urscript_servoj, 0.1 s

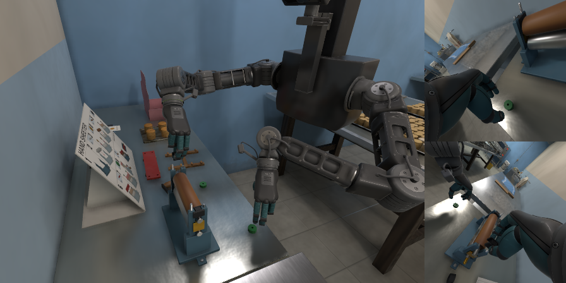R joints 82 22 -65 69 87 -70 -37, 662 -36 224, 18 -4 -98, 24 97 1, 14, tips 15 33 124, 23 62 125, 6 62 125, -10 43 56. L joints 56 38 -66 113 29 -112 101, 521 185 73, 0 0 -100, -70 -72 0, 42, tips 15 -19 125, 24 -75 125, 6 -75 125, -10 -40 66. Torso joints 331. Base. Camera 949 498 588, -54 -69 -48, -80 61 3
servoj([1.4270, 0.3851, -1.1415, 1.2086, 1.5262, -1.2281, -0.6377]) # right
rq_move(218) # right
set_thumb([0.015, 0.033, 0.124]) # right
set_index([0.023, 0.062, 0.125]) # right
set_middle([0.006, 0.062, 0.125]) # right
set_ring([-0.010, 0.043, 0.056]) # right
servoj([0.9740, 0.6663, -1.1469, 1.9679, 0.5034, -1.9591, 1.7653]) # left
rq_move(145) # left
set_thumb([0.015, -0.019, 0.125]) # left
set_index([0.024, -0.075, 0.125]) # left
set_middle([0.006, -0.075, 0.125]) # left
set_ring([-0.010, -0.040, 0.066]) # left
set_torso([0.331])
set_base([0.000, 0.000, 0.0000])

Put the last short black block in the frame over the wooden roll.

rq_move(255) # right
set_thumb([0.016, 0.056, 0.115]) # right
set_index([0.021, 0.050, 0.121]) # right
set_middle([0.005, 0.049, 0.120]) # right
servoj([0.9741, 0.6656, -1.1464, 1.9669, 0.5040, -1.9595, 1.7655]) # left
rq_move(146) # left
set_base([0.000, 0.000, -0.0001])
